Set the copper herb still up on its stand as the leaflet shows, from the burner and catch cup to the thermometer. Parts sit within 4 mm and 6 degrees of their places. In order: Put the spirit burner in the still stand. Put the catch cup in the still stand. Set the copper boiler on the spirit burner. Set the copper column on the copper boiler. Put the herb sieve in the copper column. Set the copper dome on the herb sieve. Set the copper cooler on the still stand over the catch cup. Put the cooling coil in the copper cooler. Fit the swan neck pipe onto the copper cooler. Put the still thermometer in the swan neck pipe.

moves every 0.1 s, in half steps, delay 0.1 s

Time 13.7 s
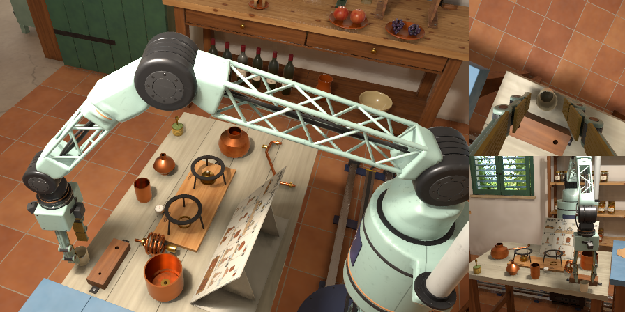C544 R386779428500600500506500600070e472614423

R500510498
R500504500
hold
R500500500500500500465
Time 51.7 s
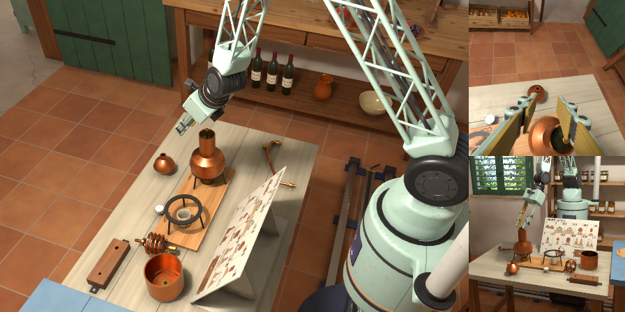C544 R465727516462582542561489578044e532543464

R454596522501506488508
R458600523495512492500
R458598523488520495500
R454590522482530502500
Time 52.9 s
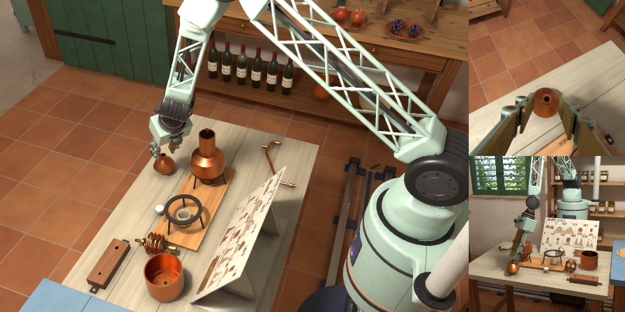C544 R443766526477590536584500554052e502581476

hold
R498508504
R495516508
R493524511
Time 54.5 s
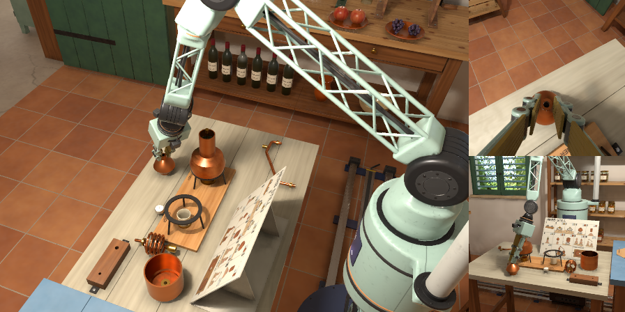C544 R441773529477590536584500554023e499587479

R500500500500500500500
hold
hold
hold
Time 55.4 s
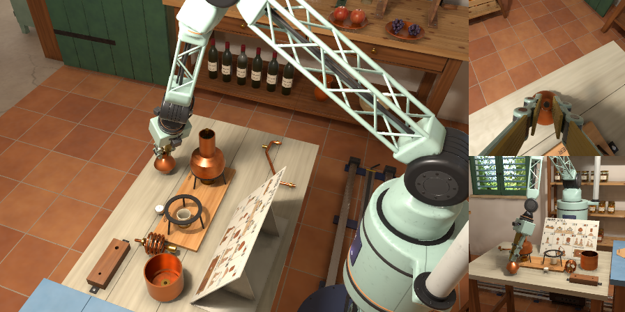C544 R442769529476590537583499555023e501584478

R541404495520484500500
R539398493518484500500
R535396493516484503500
R531398489514482503500
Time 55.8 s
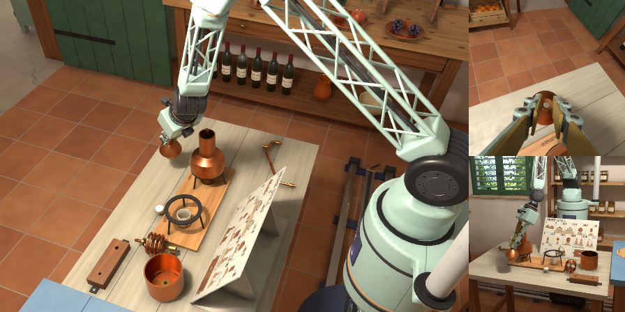C544 R450749528470584546576493564023e510567472

R531396487512482505500
R532396483507482507500
R532398479505482506500
R538400475501482506500
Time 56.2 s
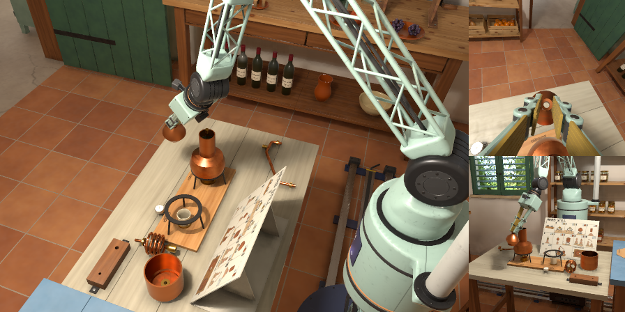C544 R456727525460578548567490573023e525550466

R547404472498482504500
R561414471492484499500
R574430474485488493500
R586464481477496484500
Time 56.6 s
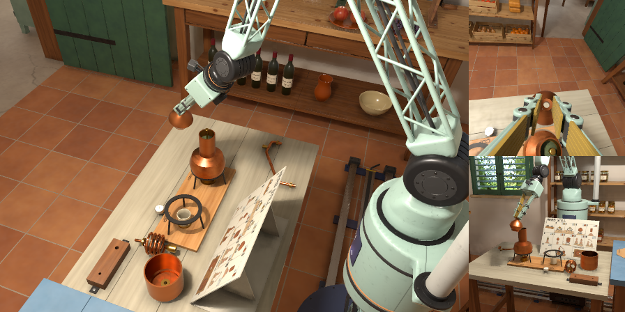C544 R466707519452577542558492581023e546533461

R587498491472502478500
R562524499476506480500
R536534503483508485500
R514532503493506491500
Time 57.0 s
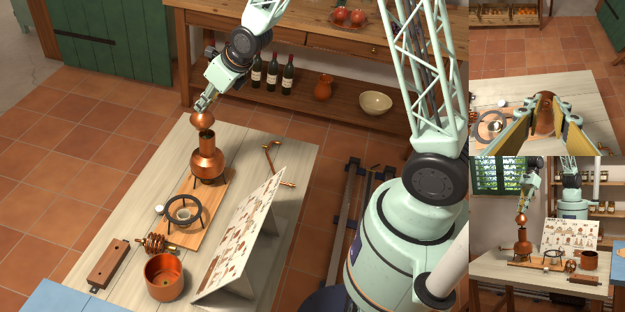C544 R483704516461588527557500582023e560525461

R508524505
R504512502
hold
hold
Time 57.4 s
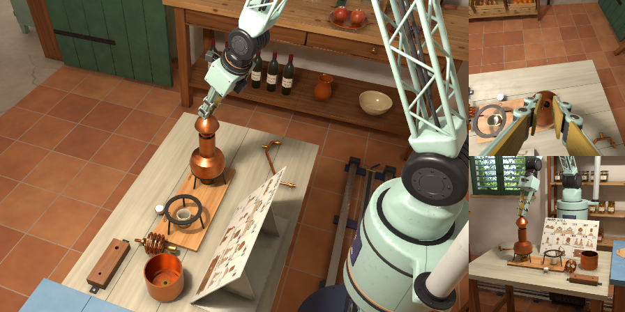C544 R485710516465590525559500581023e557528464

hold
R498502500
R500504500
R500506502
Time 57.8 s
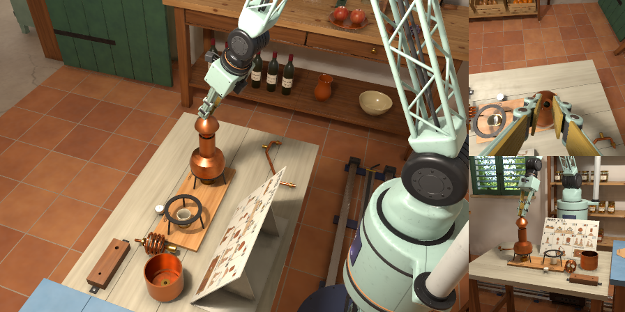C544 R485710516465590525559500581023e557528464

R500508500
R500510500
R500512500
R500510500
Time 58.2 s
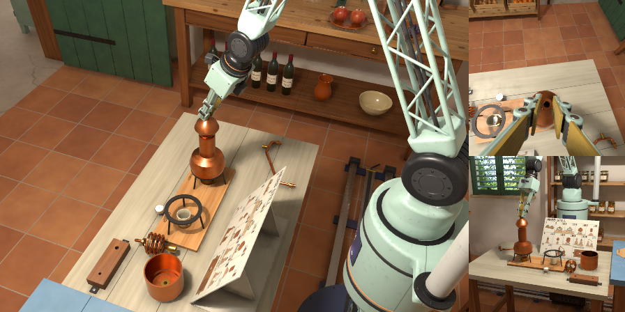C544 R485712516465590525559500581023e556529465

R500510500
R500508500
R500506500
R500504500500500500519
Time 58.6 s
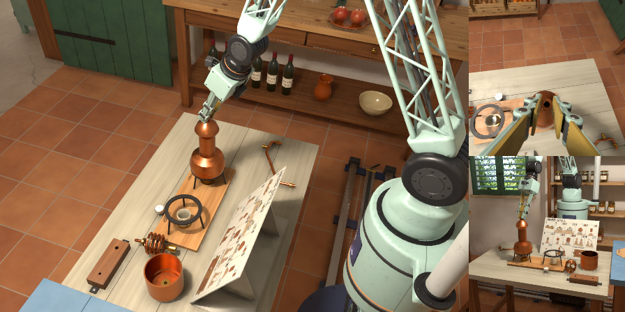C544 R485714516465590525559500581023e554530466

hold
R500502500
hold
hold
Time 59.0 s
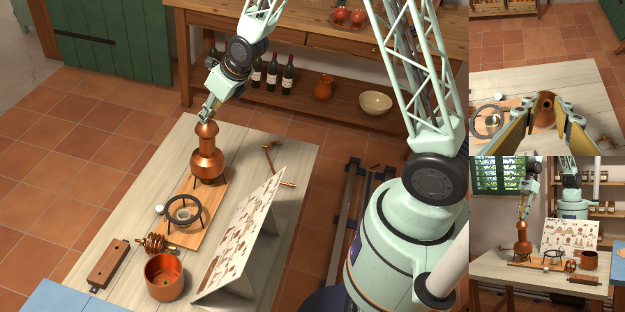C544 R485715516465590525559500581038e553531466

hold
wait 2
R506484495
R513468491
R515462489
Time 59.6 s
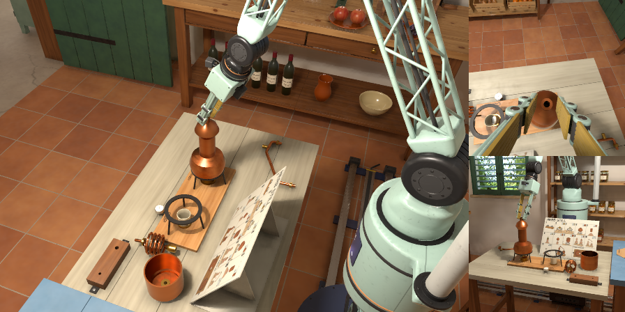C544 R485714516465590525559500581042e554530466

R509474487498500498511
R501490462498494498500
R496504429500490498521
R488524409500486500500
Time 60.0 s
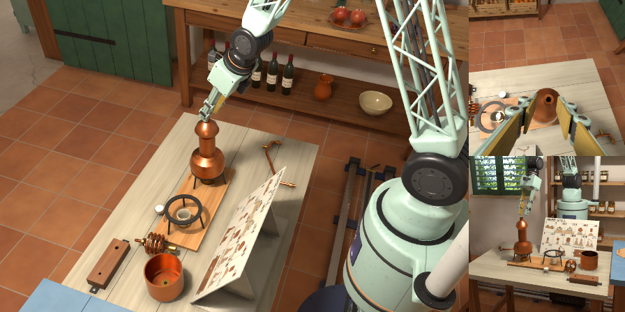C544 R487708512465591524558500582047e559526461

R480540400498484500511
R477548396498482500500
R475550395498480500510
R475552395496480500500
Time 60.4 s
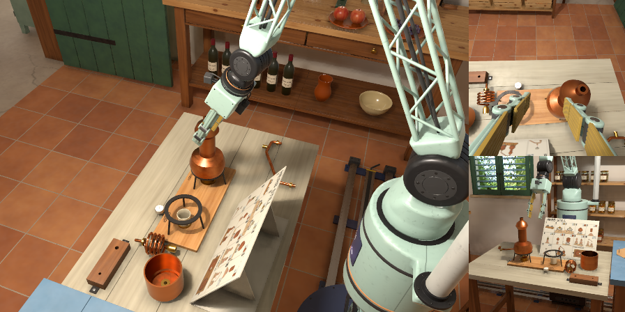C544 R484715492463591521548499587072e551528454

R477552398496480500510
R475552395496480500500
R475552395496480500509
R475552397496480500500
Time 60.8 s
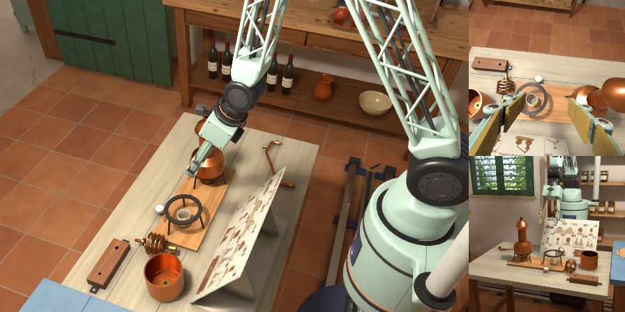C544 R479726470462591516536498593091e537534447

R477550398496478500510
R477550398496478500500
R477552398496478500510
R474552399496480500500
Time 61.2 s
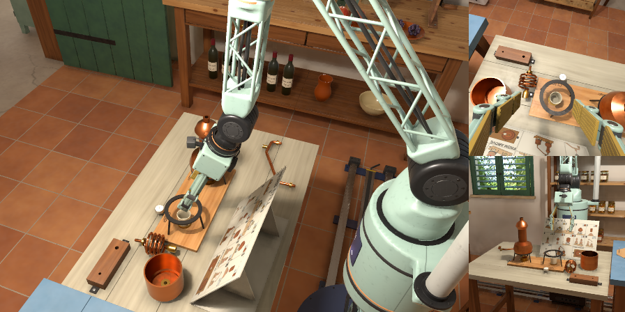C544 R474737448461591511523498597109e523542436

R474552399496480500510
R474552399496480502500
R476552400496480502516
R476554402496480500500
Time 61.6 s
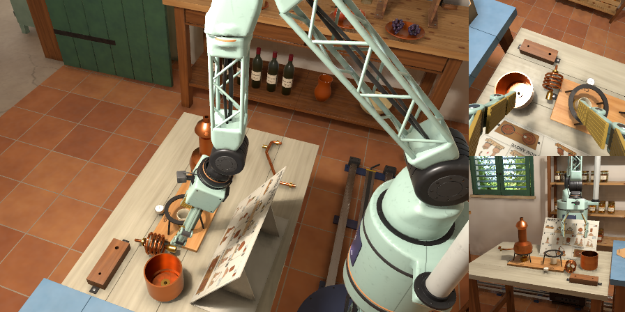C544 R469748427461592506509498600127e510552422

R476556410496482500500
R473554436496486500500
R477548460
R483536483496496502500
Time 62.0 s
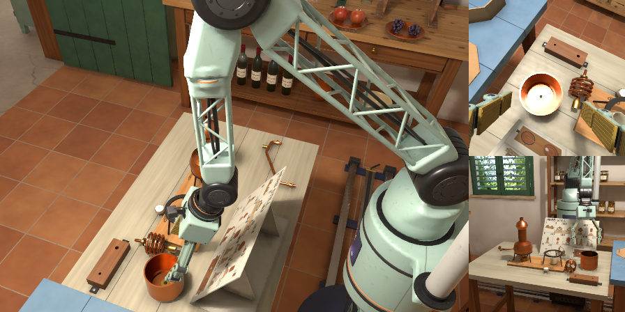C544 R464759409461592501497498600142e500563408

R490524495
R494512501
hold
hold
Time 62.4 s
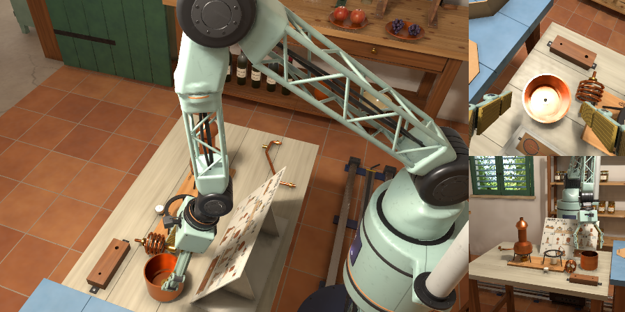C544 R462765407461592499496499600142e495569408

hold
R494514499
R488530499
R484542499
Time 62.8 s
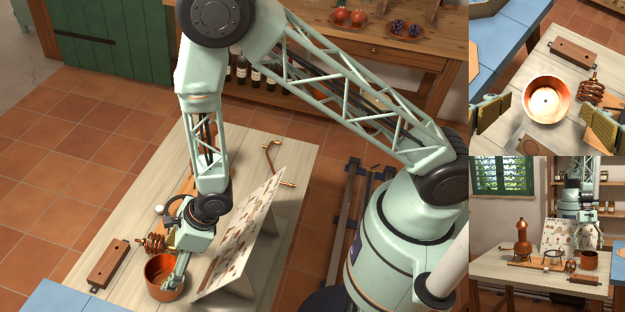C544 R461766407460592499496500600142e495570408

R482542498
R484538499
R486532499
R494516499500500500500
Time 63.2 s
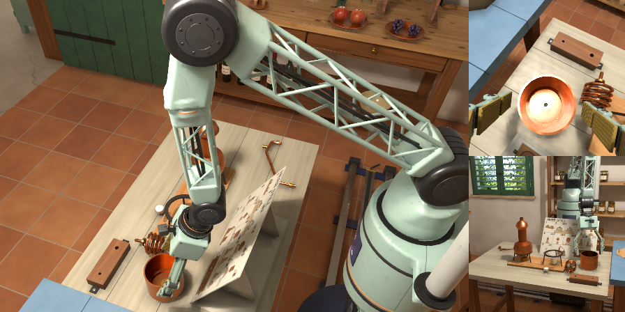C544 R457775406461592498496500600142e489579408

hold
hold
R500500500500500500460
R500502500500500500460
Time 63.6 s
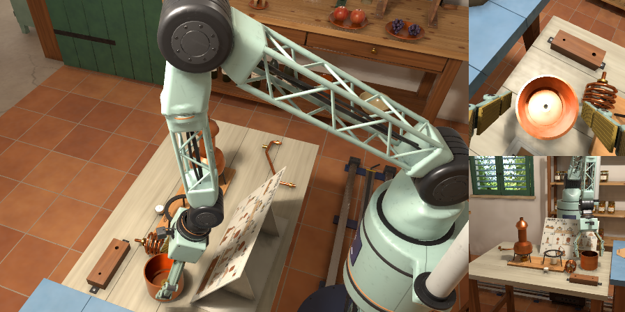C544 R457777406461592498496500600142e487581408

R500500500500500500460
R500500500500500500465
hold
R500500500
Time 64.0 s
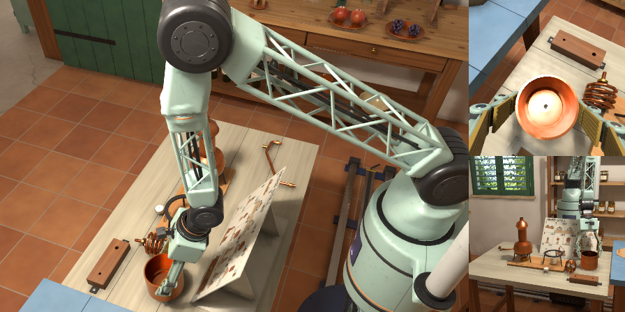C544 R457777406461592498496500600113e487581408

hold
hold
R500492500
R500478500
R500452500
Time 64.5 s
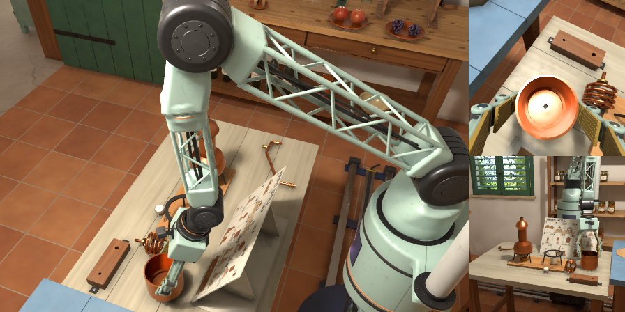C544 R457776406461592499496500600112e488581407

R502430502
R502406504
R503396512500502500500
R507404539500506500500
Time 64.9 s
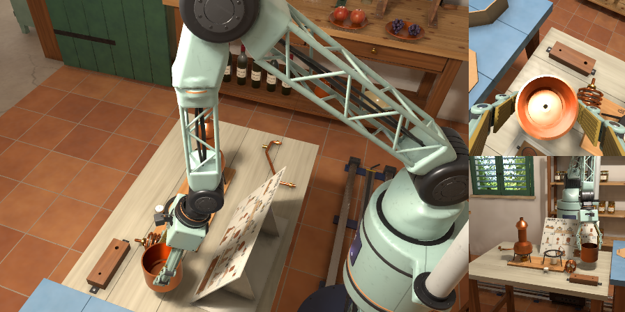C544 R457760407461592499496500600112e497567408

R510422567500512502500
R514448592498516502500
R517466604500518500500
R517484610502518500500
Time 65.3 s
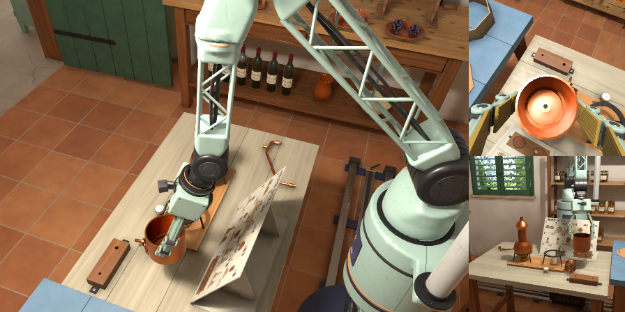C544 R459745422461592501505501600112e511552418

R517492610502520500500
R517496612504522500500
R517500612504522500500
R517504608504520500500
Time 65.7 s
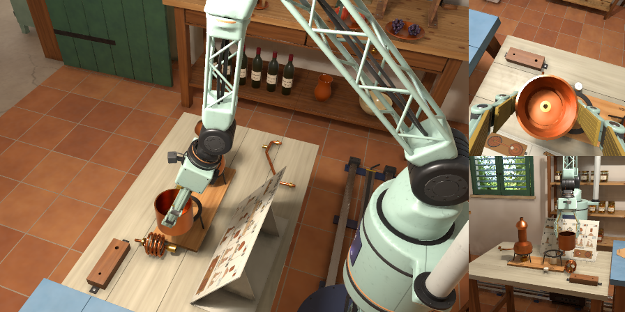C544 R463744446462592506519501598112e515549435

R516512600502518500500
R512522569502514498500
R507532537
R501530512506504501500
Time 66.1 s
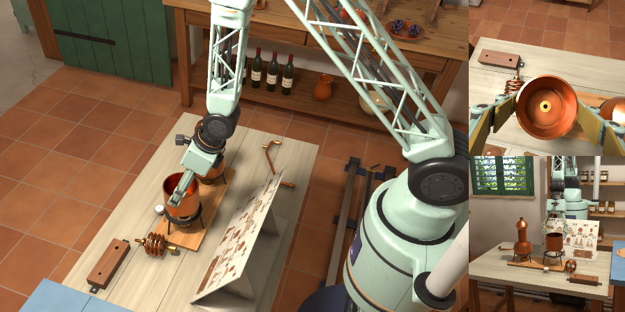C544 R466747464463592509529502596112e516552449

R500524502
R500512498
R500504498
hold
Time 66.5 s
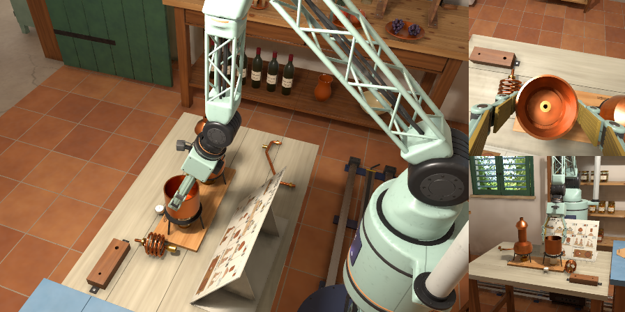C544 R466752465463592512530500595112e511557450

hold
hold
R500500500
R500504500498500498500
R500506498
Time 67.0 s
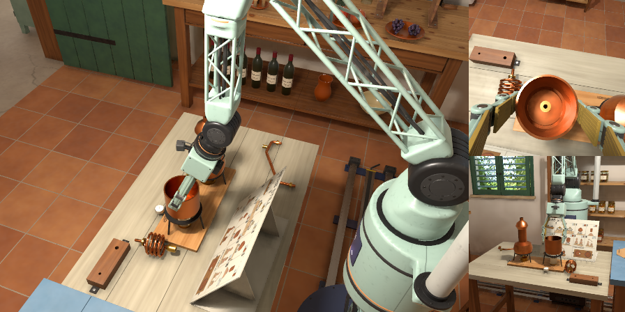C544 R466752465463592512530500595112e511557450

R500508498
R500508500
R500508500
R500506500
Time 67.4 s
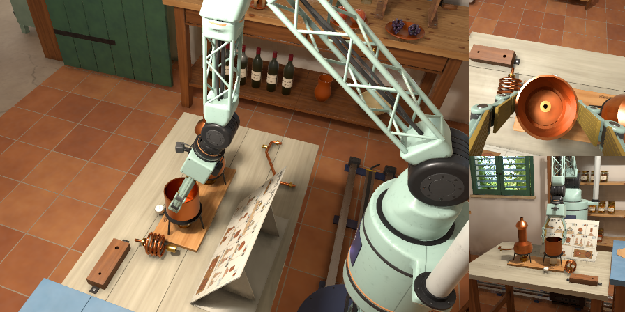C544 R466754464464592512530500595112e510559451

R500506500
R500506500
R500506500500500500519
hold
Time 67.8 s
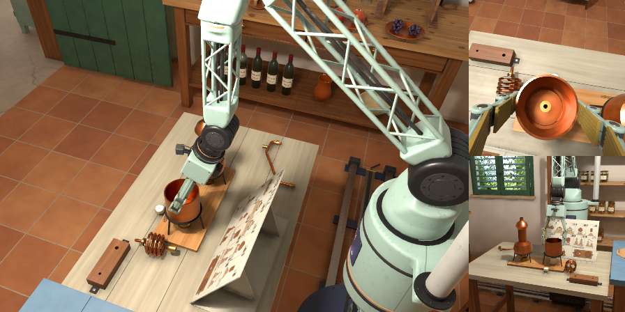C544 R466756464464592512530500595112e508560451

hold
hold
hold
hold
R508480499
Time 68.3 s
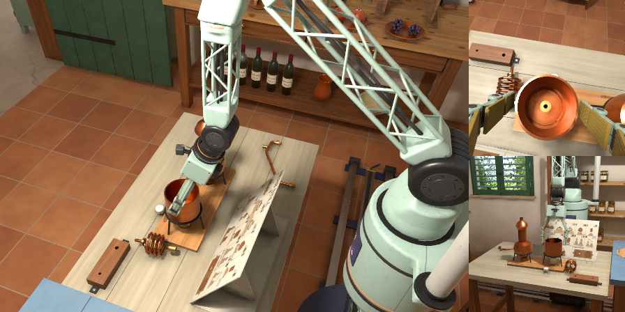C544 R466756464464592512530500595132e508561451

R516460495
R521450494
R519458492500500500500
R513466485500502500500
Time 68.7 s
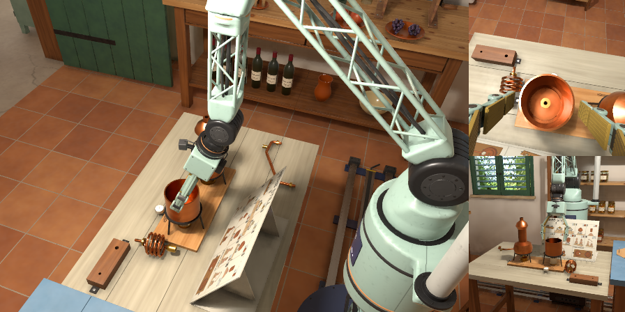C544 R469749464463592512530500595132e513554450

R512470473502502500480
R513474443506502501500
R515476417508500499466
R512490405514494495500
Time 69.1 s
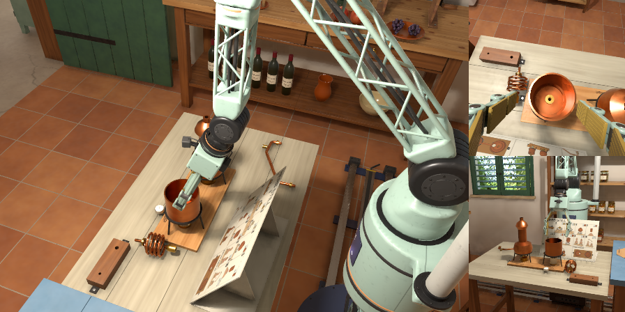C544 R472743457463592513532499595119e518548442

R506508408519486494476
R495534413521482488500
R489558421523480484477
R475582438524484482500
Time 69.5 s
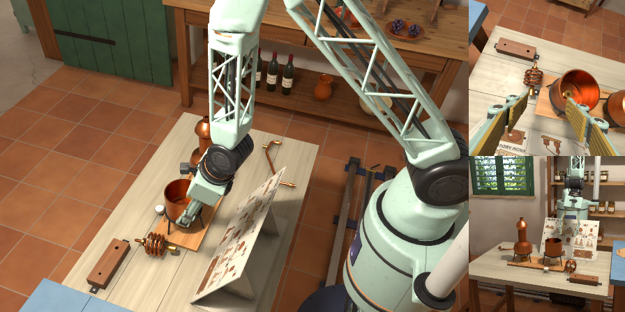C544 R473744438465591522523485596081e513549419

R467594459519492484479
R464596479511504487500
R460596497505512490486
R467582507501516494500
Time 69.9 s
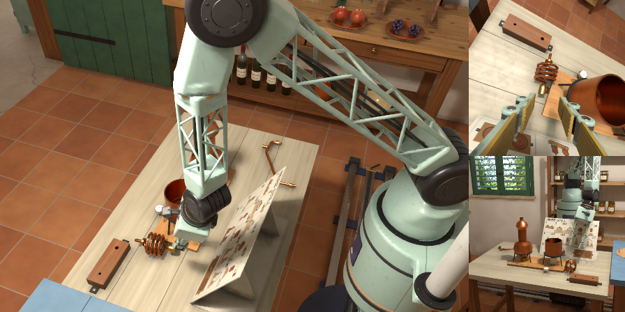C544 R467763428475591533515470594051e497568401

R477562514498514500500
R485540513498508502500
R493524509498504502500
R497512506
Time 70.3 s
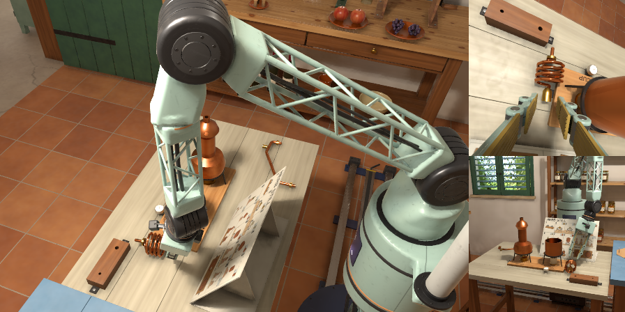C544 R462777430482591536523468592042e487582401

hold
hold
hold
R500500500
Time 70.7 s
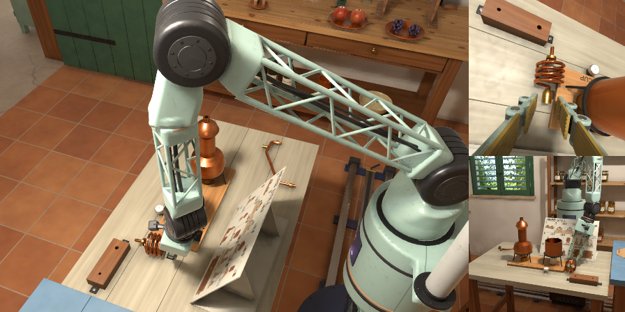C544 R461779431482592536524469592042e486584402

R500510504
R499520506
R499528510
R499528510
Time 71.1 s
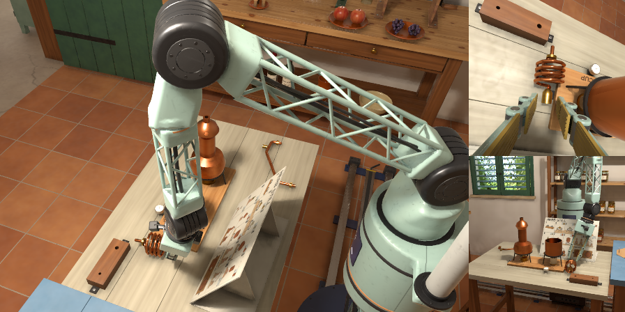C544 R461781431482592535524469592042e485586402

R499524510
R497520506
R498510504
hold
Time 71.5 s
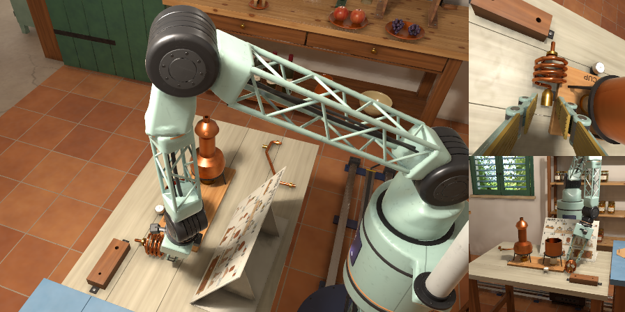C544 R461786433482592536524469592042e482591404

hold
R502500498500500500479
hold
hold
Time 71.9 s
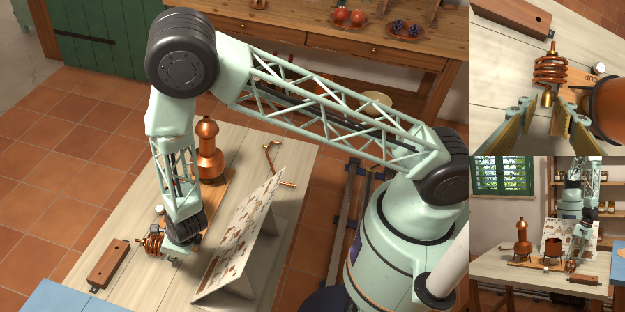C544 R461787433481592536524469592042e481591404

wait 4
R500500500500500500496
hold
hold
hold
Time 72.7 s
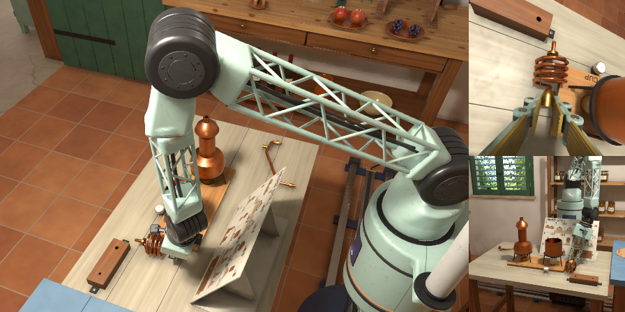C544 R461787433481592535524469592023e481591404

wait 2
R500490500490502501500
R498480500478506500500
R494468499464510497500
R490462497458510494500
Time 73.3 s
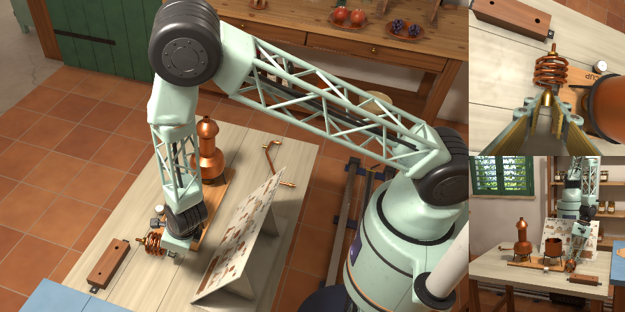C544 R461784433482595527527478594024e483588408

R492466499466506493500
R492476499478504494500
R488484499486502497500
R492488497488502497500
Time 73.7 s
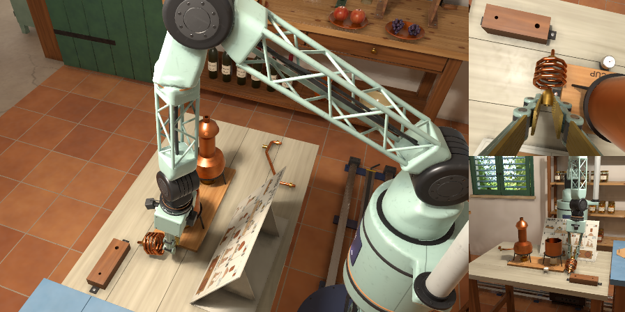C544 R459779433488599509530495595023e489579423

R490486497488500497500
R486486495488500497500
R482484494488500499500
R488484497488500495490
